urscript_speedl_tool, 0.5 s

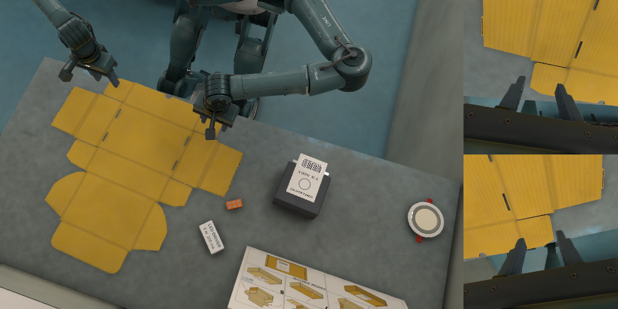R -362 1020 578, 8 100 -4, -92 9 38, 50. L -47 1023 443, -8 100 3, -92 -9 39, 50. Base. Camera 1080, 0 95 32, 100 0 0

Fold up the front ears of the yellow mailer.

speedl(in_tool([0.003, 0.018, 0.100, 0.00, 0.00, 0.00]), a=5) # right
rq_move(138) # right
speedl(in_tool([-0.003, -0.007, 0.094, 0.00, 0.00, 0.00]), a=5) # left
rq_move(138) # left
set_base([0.000, 0.000, 0.000])
